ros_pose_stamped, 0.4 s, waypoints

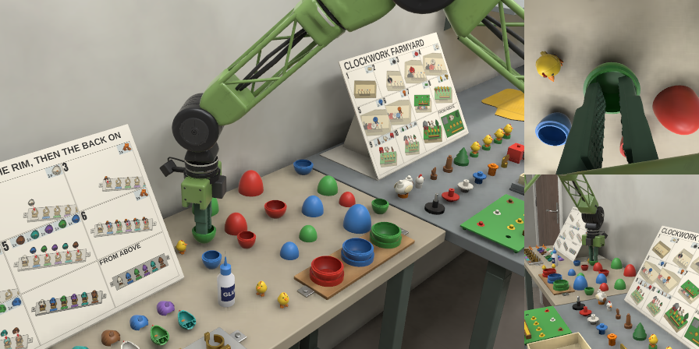R 974 84 22, 0 0 -100, 0 -100 0, 15. Base. Camera 636 1064 699, 19 -86 -47, -97 -22 1
pose: {position: {x: 0.9740, y: 0.0835, z: 0.0217}, orientation: {x: -1.000, y: 0.001, z: -0.001, w: 0.001}}
gripper: {position: 0.0153}
base: {forward: 0.0000, left: 0.0000, turn_left: 0.000}

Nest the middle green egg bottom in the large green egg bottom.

pose: {position: {x: 0.9448, y: 0.0768, z: 0.0617}, orientation: {x: -1.000, y: 0.001, z: -0.001, w: 0.001}}
gripper: {position: 0.0176}
base: {forward: 0.0007, left: 0.0006, turn_left: 0.000}
